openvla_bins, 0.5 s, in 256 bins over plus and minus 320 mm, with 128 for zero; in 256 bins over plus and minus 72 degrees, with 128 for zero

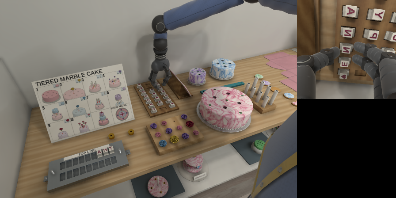R 74 -92 1138, 4 77 63, -92 28 -29, 27, tips 0 -25 177, 15 24 178, -15 24 178. Camera 1563, -3 -77 -64

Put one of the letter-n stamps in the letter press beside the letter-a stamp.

128 133 132 128 128 128 44 128 128 128 128 128 128 128 128 128
